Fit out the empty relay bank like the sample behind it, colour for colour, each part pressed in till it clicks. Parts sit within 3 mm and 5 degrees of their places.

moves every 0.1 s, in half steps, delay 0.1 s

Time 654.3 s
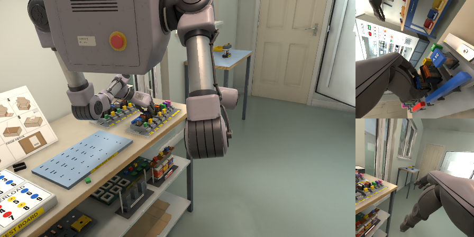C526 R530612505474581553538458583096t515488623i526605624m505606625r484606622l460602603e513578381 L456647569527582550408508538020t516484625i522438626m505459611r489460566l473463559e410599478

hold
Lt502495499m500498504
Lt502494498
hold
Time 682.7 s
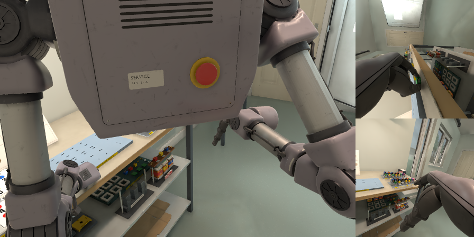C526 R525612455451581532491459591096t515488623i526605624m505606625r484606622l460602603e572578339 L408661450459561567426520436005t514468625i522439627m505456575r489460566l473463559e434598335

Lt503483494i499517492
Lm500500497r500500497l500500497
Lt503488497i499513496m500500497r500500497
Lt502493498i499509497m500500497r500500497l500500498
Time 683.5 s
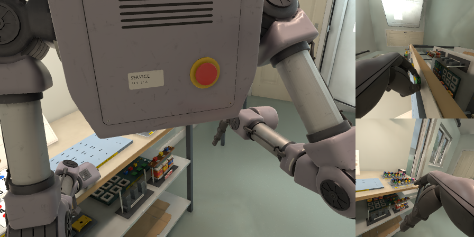C526 R525612455451581532491458591096t515488623i526605624m505606625r484606622l460602603e572578339 L408661450459561567426520436004t513467624i522440626m505456567r489460559l473463554e434598335

L500484500i499509497m500500497
L498470501497502497500m500499498r500499499l500499499
L485458504490504485500
L471454509480506470500t502491498r500498499l500499499
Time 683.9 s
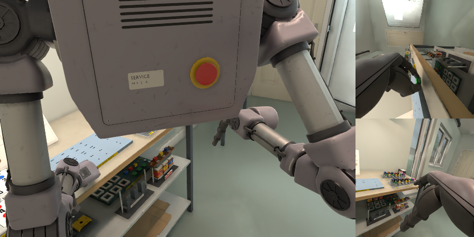C526 R525612455451581532491459591096t515488623i526605624m505606625r484606622l460602603e572578339 L408657450461563567425520437005t514467624i522440626m505456564r488459557l473461552e433597334

L458458515470506458500
L453470516460506452500
L452478517456502451500
L450484518455496452500t502490497l500499500
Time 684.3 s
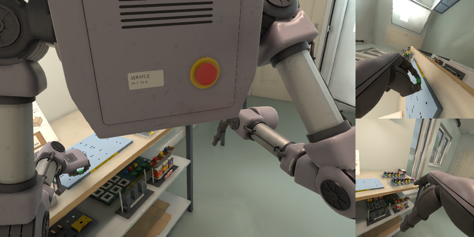C526 R525612455451581532491459591096t515488623i526605624m505606625r484606622l460602603e572578339 L400651452485585550430527434005t514467625i522440626m505455564r488457556l472461552e414597341

L453488519451492455500t502491497
L454492517450488456500i499508497
L453494519448486457500i499509497
L454498517449484461500m500500499l500500499
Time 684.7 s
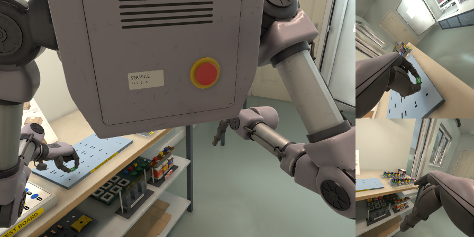C526 R525612455451581532491458591096t515488623i526605624m505606625r484606622l460602603e572578339 L393649454511597522441524423005t514467624i522440626m505455564r488457556l472460552e402595353

L457502518449480464500t502490498i499510497
L457506518449478464500t502488497i499512496
L456510516450478466500t503486496i499514495r500500499
L459512516453478469500t503485495i499515494
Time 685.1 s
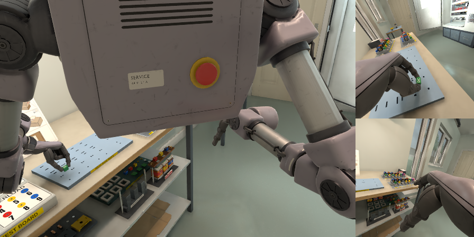C526 R525612455451581532491458591096t515488623i526605624m505606625r484606622l460602603e572578339 L383650456540590486460504409004t513467624i522440626m505455563r488457556l472460551e392587379

L472518510466482479500t504483494i499517493
L485524504478490487500t504483494
L496520498491496495500
L498510501
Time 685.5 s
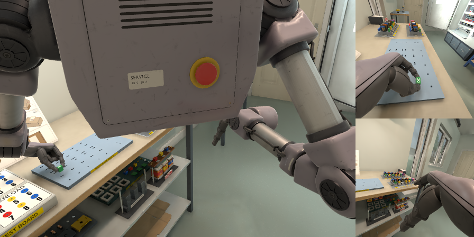C526 R525612455451581532491458591096t515488623i526605624m505606625r484606622l460602603e572578339 L379653458556579473469489406003t513466624i522441626m505455563r488457556l472460551e389579394

L499506498t504486495i499515494
Lt504491498i499510497
Lt504492498i500508497
Lr500500501
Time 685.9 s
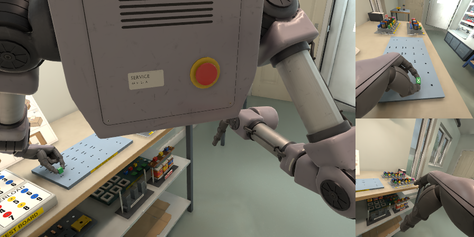C526 R525612455451581532491458591096t515488623i526605624m505606625r484606622l460602603e572578339 L378653458555579473469489406004t513467624i522440626m505455563r488457556l472460551e389578394

hold
Lt502491498m500500501l500500501
hold
hold
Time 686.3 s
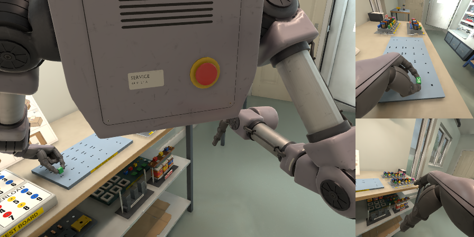C526 R525612455451581532491459591096t515488623i526605624m505606625r484606622l460602603e572578339 L378653458555579473469489406005t514467624i522440626m505455563r488457556l472460551e390578394

L502506499498498501500
L503510497497498503500
L503508497496498501500
L502506499
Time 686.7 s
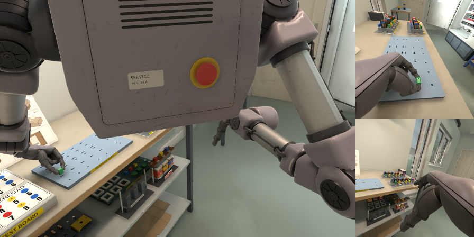C526 R525612455451581532491459591096t515488623i526605624m505606625r484606622l460602603e572578339 L379655458555579472470487405005t514467624i522440626m505455564r488457556l472460552e390579394

L500506500
L500508500
L500508500
L498508501
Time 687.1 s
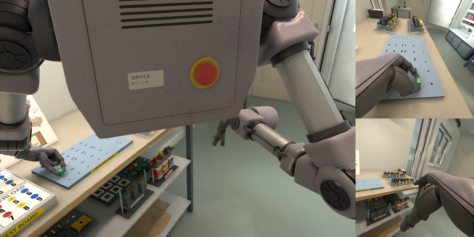C526 R525612455451581532491459591096t515488623i526605624m505606625r484606622l460602603e572578339 L379656457555579472471487405005t514467624i522440626m505455564r488457556l472460552e390578396

hold
hold
hold
hold
